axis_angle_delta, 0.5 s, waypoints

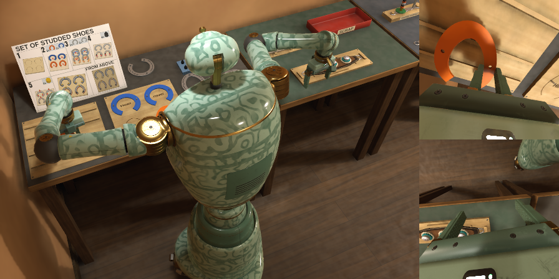R 170 -574 111, 0 0 -100, 0 100 0, 110. L 444 446 61, 0 0 -100, 0 -100 0, 25. Base. Camera -747 494 1303, 56 -32 -77, -51 -86 -1

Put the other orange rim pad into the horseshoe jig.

right position: 0.0 0.0 0.0
left position: -2.6 -19.8 0.1; rotation: -0.90 0.30 -0.31 0.3; gripper: 1.7
base: 0.0 0.0 0.0
